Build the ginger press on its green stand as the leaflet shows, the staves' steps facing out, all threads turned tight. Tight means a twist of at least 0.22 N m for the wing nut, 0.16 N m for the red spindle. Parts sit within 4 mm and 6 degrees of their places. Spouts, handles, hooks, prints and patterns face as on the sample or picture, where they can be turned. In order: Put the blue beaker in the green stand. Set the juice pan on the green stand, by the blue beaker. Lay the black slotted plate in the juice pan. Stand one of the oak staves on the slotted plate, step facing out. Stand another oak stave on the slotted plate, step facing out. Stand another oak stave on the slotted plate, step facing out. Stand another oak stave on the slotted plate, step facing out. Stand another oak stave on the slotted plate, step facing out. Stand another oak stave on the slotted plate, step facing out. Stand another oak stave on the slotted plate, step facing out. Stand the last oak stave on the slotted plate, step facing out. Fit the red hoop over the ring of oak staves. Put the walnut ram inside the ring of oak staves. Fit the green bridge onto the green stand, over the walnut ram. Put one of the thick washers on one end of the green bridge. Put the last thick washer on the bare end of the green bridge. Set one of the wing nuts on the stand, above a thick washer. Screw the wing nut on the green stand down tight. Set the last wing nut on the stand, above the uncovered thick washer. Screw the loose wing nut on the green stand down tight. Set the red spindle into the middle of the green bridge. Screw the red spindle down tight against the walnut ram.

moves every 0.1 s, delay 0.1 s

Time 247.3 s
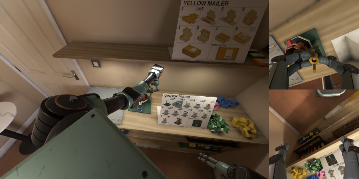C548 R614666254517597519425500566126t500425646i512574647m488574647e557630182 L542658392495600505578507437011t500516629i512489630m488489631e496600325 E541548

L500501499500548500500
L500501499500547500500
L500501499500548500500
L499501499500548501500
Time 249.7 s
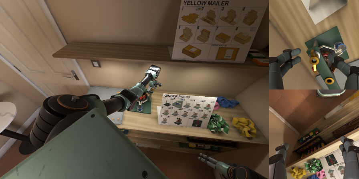C548 R614666254517597519425500566126t500425646i512574647m488574647e557630181 L542659392505600505436507424064t500541640i512460641m488460641e492604324 E541548

L499489498497500503500
L499487498497500503500
L498488498497500503500
L498492498
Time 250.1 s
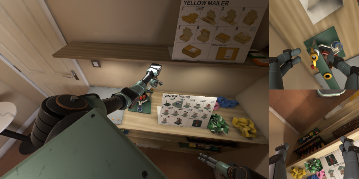C548 R614666254517597519425500566126t500425646i512574647m488574647e557630181 L542655391501600501436502424064t500541640i512460641m488460642e493601326 E541548

hold
hold
hold
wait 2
L501497506504500499500
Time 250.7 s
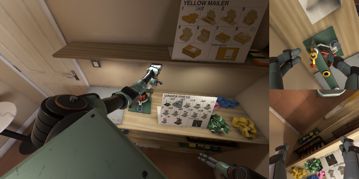C548 R614666254517597519425500566126t500425646i512574647m488574647e557630181 L541654391500600500435500424064t500541640i512460641m488460642e494600326 E541548

L502496513508500499500
L502495515511500499500
L501495515511499499500
L501496519507492498500
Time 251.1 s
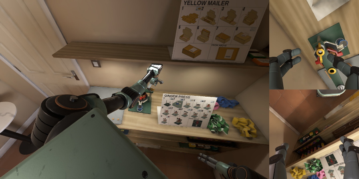C548 R614666254517597519425500566126t500425646i512574647m488574647e557630181 L542653396501599512436509424064t500541640i512460641m488460642e494600326 E541548

L502498524502485497500
L506498522500481497500
L510499515500480497500t500498500
L514499505500480496500t500497500
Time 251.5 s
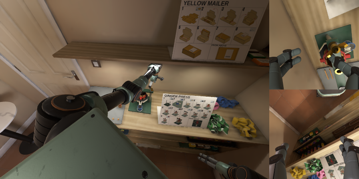C548 R614666254517597519425500566126t500425646i512574647m488574647e558630182 L544652405501599515453514413066t500543640i512460641m488460642e497593331 E541548

L514498496500480496500
L510498486500480497500t500497500
L504499480500480497500
L495500477500480497500
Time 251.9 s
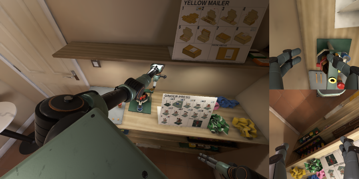C548 R614666254517597519425500566126t500425646i512574647m488574647e557630181 L549652404502599515480515403062t500539640i512460641m488460642e501588331 E541548

L487500477500480497500t500502500
L479501480499479497500
L473501485499480497500t500504500
L470500494499480497500
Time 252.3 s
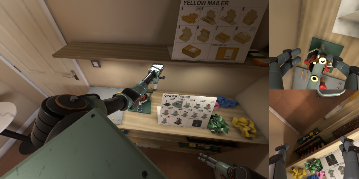C548 R614666254517597519425500566126t500425646i512574647m488574647e557630181 L544652396502599515510515402061t500539640i512460641m488460642e495601325 E541548

L470500501500480497500t500503500
L474500509500480497500t500502500
L480500514499481497500
L488500517499480497500t500499500
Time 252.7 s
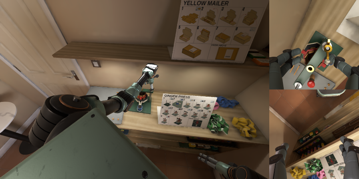C548 R614666254517597519425500566126t500425646i512574647m488574647e557630182 L533653398502599516538514408067t500544640i512460641m488460642e487607324 E541548

L497500517500480497500t500497500
L506499513500480497500
L512499507500480497500t500495500
L516499498500480497500
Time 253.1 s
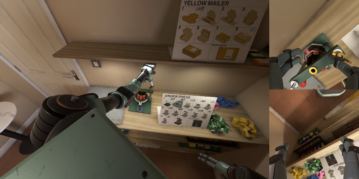C548 R614666254517597519425500566126t500425646i512574647m488574647e558630182 L533653404501599515563511423065t500542640i512460641m488460642e487602329 E541548

L516500490500480497500
L514500482500480496500
L510501475500480496500t500502500
L501501471500481497500t500503500
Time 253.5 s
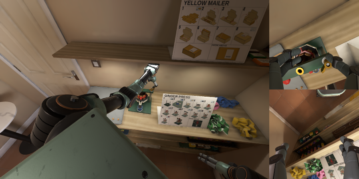C548 R614666254517597519425500566126t500425646i512574647m488574647e557630181 L538653400502599515582507444060t500538640i512460641m488460642e491601327 E541548

L493501470500480497500t500504500
L485501474500480497500
L480500480499481497500t500503500
L477500487499481497500
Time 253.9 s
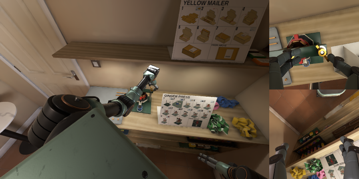C548 R614666254517597519425500566126t500425646i512574647m488574647e557630181 L535654390502599516595503469065t500542640i512460641m488460642e486611319 E541548

L477501495499480497500
L480501503499481498500t500498500
L485500510500484498500t500496500
L494500516500490499500
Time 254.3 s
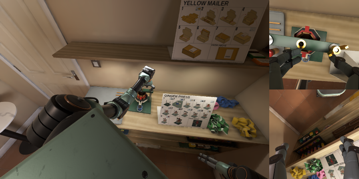C548 R614666254517597519425500566126t500425646i512574647m488574647e557630182 L527655389502599515600499496068t500545640i512460641m488460642e479615318 E541548

L501499520t500495500
L509499519
L516499514
L520499505
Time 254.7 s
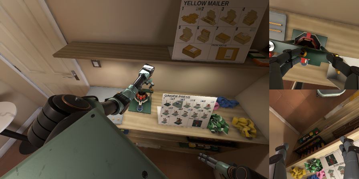C548 R614666254517597519425500566126t500425646i512574647m488574647e558630182 L529655396501599515600498502061t500538640i512460641m488460642e481611323 E541548

L521499497t500502500
L518499489t500503500
L515500482t500504500
L506500478t500505501
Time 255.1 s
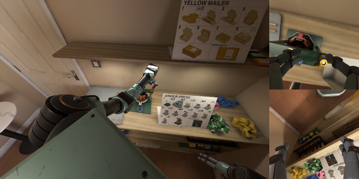C548 R614666254517597519425500566126t500425646i512574647m488574647e557630181 L536655394501599515600498502061t500538640i512460641m488460642e488608322 E541548

L498499477
L489499480
L483499484t500501500
L479500492
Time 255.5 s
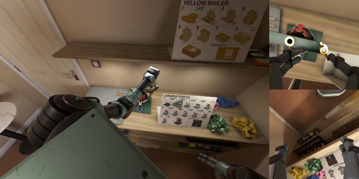C548 R614666254517597519425500566126t500425646i512574647m488574647e557630181 L535655386501599516600498502067t500544641i512460641m488460642e486613317 E541548

L478500500t500498499
L480500509
L485499515t500495499
L492499520
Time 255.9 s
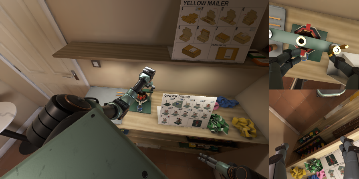C548 R614666254517597519425500566126t500425646i512574647m488574647e557630182 L527655388501599515600498502068t500545640i512460641m488460642e479616317 E541548

L499499521t500495500
L507499519
L514499515t500498500
L520499507
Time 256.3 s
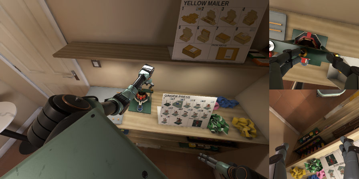C548 R614666254517597519425500566126t500425646i512574647m488574647e558630182 L528655396501599515600498502061t500538640i512460641m488460642e481611322 E541548

L522499499t500502500
L520499490t500503501
L515499484t500505501
L507499479t500505501
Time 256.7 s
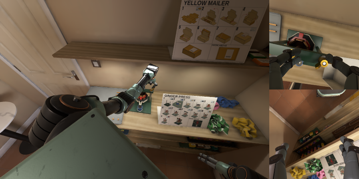C548 R614666254517597519425500566126t500425646i512574647m488574647e557630181 L536655395501599515600498502061t500538640i512460641m488460642e487608323 E541548

L500499477
L491500479t500503500
L486500484
L488500491
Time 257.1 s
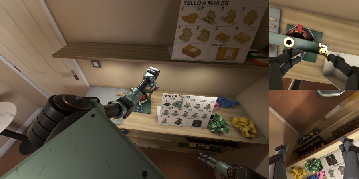C548 R614666254517597519425500566126t500425646i512574647m488574647e557630181 L535655387501599516600498502066t500544640i512460641m488460642e486613317 E541548

L496499497499500500500t500498500
L507499502496500500500t500497500
L516499505492500501500t500496500
L520498511490500501500
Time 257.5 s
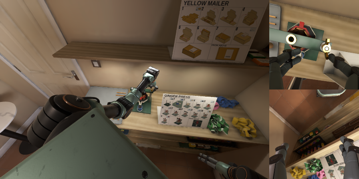C548 R614666254517597519425500566126t500425646i512574647m488574647e558630182 L536656386501599512600498502066t500543640i512460641m488460642e486613317 E541548

L519498516491500501500
L513498513494500500500
L505498506497500500500
hold
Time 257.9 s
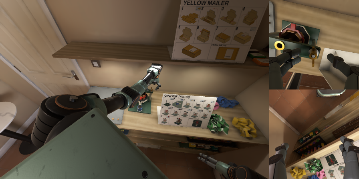C548 R614666254517597519425500566126t500425646i512574647m488574647e557630181 L542655391500600500600500503064t500541640i512460641m488460642e494600326 E541548

hold
hold
hold
L500504499t500498497i500505493m500505493
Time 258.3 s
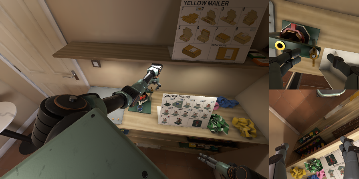C548 R614666254517597519425500566126t500425646i512574647m488574647e557630182 L542655392500600500600500503064t500541640i512460641m488460642e495599327 E541548

L500507499500498500500t500496493
L499509498i500504493m500504493
L499507498500498500500t500497496i500504494m500504494
L499504499t500498498i500505496m500505496
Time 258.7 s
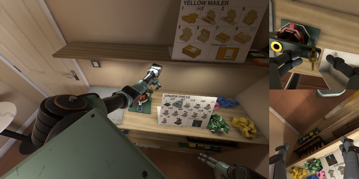C548 R614666254517597519425500566126t500425646i512574647m488574647e557630181 L542659391500600500600500504054t500537634i512466634m488465634e495599327 E541548

L499501499500499499500t500499498m500505497
L499499499t500498497i500504499m500504499
Lt500497497i500505500m500505500
Lt500496498i500505500m500505500
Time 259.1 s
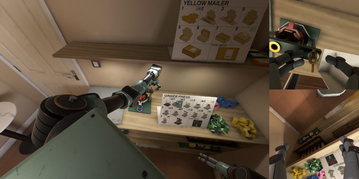C548 R614666254517597519425500566126t500425646i512574647m488574647e557630181 L542659391500600500600500506047t500534631i512471631m488471631e495599327 E541548

Lt500496499i500505500m500505500
Lt500496500i500505500m500505500
Lt500495500i500505500m500505500
Lt500494500i500505500m500505500
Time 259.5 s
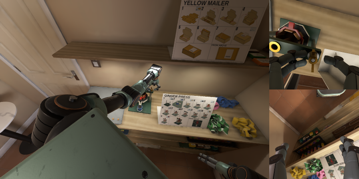C548 R614666254517597519425500566126t500425646i512574647m488574647e557630181 L542659391500600500600500506036t500530630i512477631m488477631e495599327 E541548

Li500505500m500505500
Lt500496500i500505500m500505500
Lt500496500i500505500m500505500
Lt500496500i500505500m500505500
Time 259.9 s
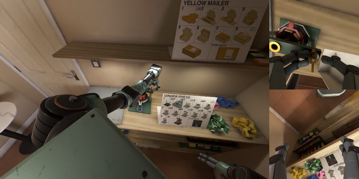C548 R614666254517597519425500566126t500425646i512574647m488574647e557630181 L542659391500600500600500506025t500524630i512482631m488482631e495599327 E541548

Lt500495500i500505500m500505500
Lt500495500i500505500m500505500
L499499499t500495500i500501500m500500499
L499499499t500495500i500499500
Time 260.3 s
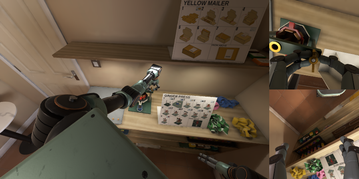C548 R614666254517597519425500566126t500425646i512574647m488574647e557630181 L542659391500600500600500506015t500519630i512487631m488486631e495599327 E541548

Lt500495499m500499499
Lt500498498i500503499m500504499
Lt500493495i500509496m500509497
L498499498500509500500t500488492i500514493m500514494
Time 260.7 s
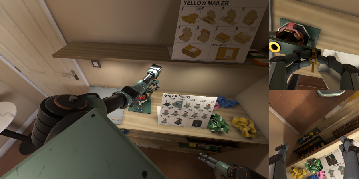C548 R614666254517597519425500566126t500425646i512574647m488574647e557630181 L542659391500600500600500506013t500516630i512487631m488485631e495599327 E541548

L499499498500526500500t500487491i500513492m500514492
L500499498501539500500t500485491i500513493m500514493
L500498498501544500500
L499498498500544500500
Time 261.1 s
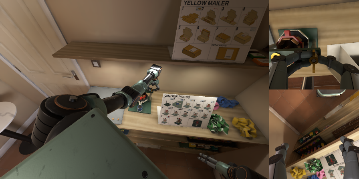C548 R614666254517597519425500566126t500425646i512574647m488574647e557630181 L542660391500600500594500467011t500515629i512488631m488487631e495599327 E541548

L499499498500544500500m500514492
L499499498500540499500
L499499498500530499500
L499499498500523500500
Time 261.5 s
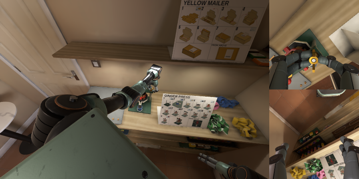C548 R614666254517597519425500566126t500425646i512574647m488574647e557630181 L542659391500600500561500421010t500515629i512488631m488487631e495600326 E541548

L499499498500521500500
L498499498499520500500
L498499498499520500500
L498499498500520500500
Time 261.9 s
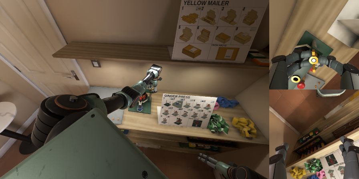C548 R614666254517597519425500566126t500425646i512574647m488574647e557630181 L542659391500600500535500406010t500515629i512488631m488487631e495600326 E541548

L498499498500520499500
L498499498500520499500
L498499498499521500500
L499499498499521500500i500515492
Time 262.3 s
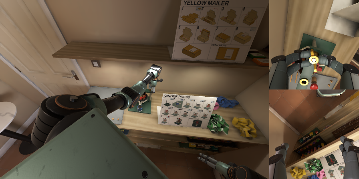C548 R614666254517597519425500566126t500425646i512574647m488574647e557630181 L542660391500600500508500400010t500515629i512488631m488488631e494600326 E541548

L499499498500521500500
L499499497500521500500
L499499497500520500500
L499499497499517500500
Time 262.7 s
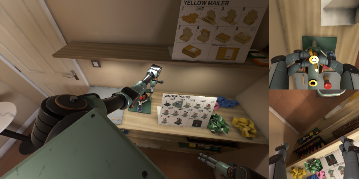C548 R614666254517597519425500566126t500425646i512574647m488574647e557630181 L541660391500600500478500402010t500515629i512487631m488489631e494600326 E541548

L499499497499513500500
L499498497500509500500
L499498497500507500500
L499498497500507500500
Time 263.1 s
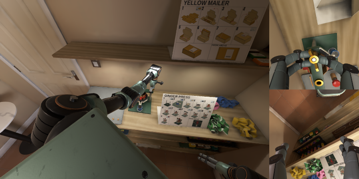C548 R614666254517597519425500566126t500425646i512574647m488574647e557630181 L541660391500600500462500407010t500515629i512487631m488490631e494600326 E541548

L499498497500507501500
L499498497500507501500
L499498497499507500500
L499498497499508500500t500486491i500517491m500511493
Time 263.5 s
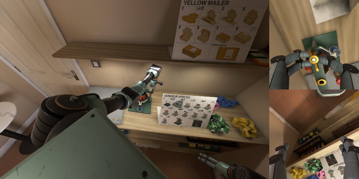C548 R614666254517597519425500566126t500425646i512574647m488574647e557630181 L541660391500600500454500411010t500515629i512487631m488490631e494600326 E541548

L499498497500508500500
L499498497500507500500
L499498497500507500500
L499498497500507500500
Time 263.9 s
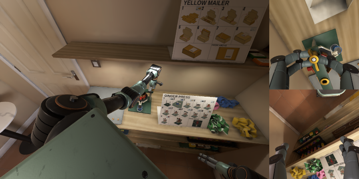C548 R614666254517597519425500566126t500425646i512574647m488574647e557630181 L541660391500600500446500416010t500515629i512486631m488490631e494600326 E541548

L499498497500507500500
L499498498500498500500
L499498498500496500500
hold
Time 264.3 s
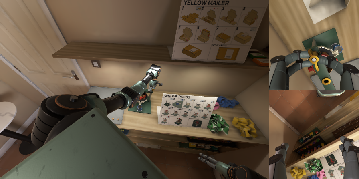C548 R614666254517597519425500566126t500425646i512574647m488574647e557630181 L541660391500600500444500417010t500515629i512487631m488490631e494600326 E541548

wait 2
Lt500491495i500511494m500507496
Lt500498499i500503499m500502499
Lt500501500i500499500m500499500
Lt500503500i500498500m500497500
Lt500504500i500497500m500496500
Lt500506500i500496499m500492499
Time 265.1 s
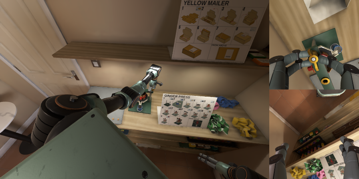C548 R614666254517597519425500566126t500425646i512574647m488574647e557630181 L541659391500600500444500417014t500517630i512484632m488488631e494600326 E541548

Lt500508500i500490499m500488500
Lm500490500
Li500495500
Li500499500
